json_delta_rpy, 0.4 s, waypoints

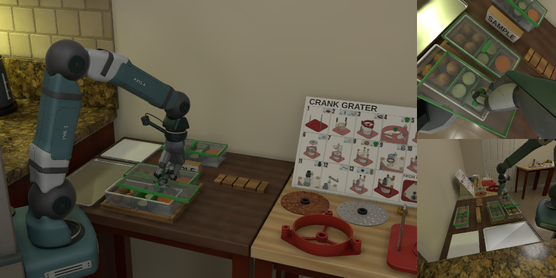R 388 74 96, -56 -34 -76, 62 43 -65, 0, tips 46 52 115, 21 45 119, 5 40 64. Base. Camera -136 -1217 797, 43 82 -38, 89 -46 -1

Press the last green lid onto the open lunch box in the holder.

{"arm": {"position": {"x": -32.0, "y": 40.5, "z": 0.1}, "rotation": {"roll": -1.0, "pitch": 1.2, "yaw": -0.4}, "thumb": {"thumb_x": -7.1, "thumb_y": -2.7, "thumb_z": 3.0}, "index": {"index_x": 0.0, "index_y": 1.2, "index_z": 0.5}, "middle": {"middle_x": 0.1, "middle_y": 0.3, "middle_z": 0.4}}}
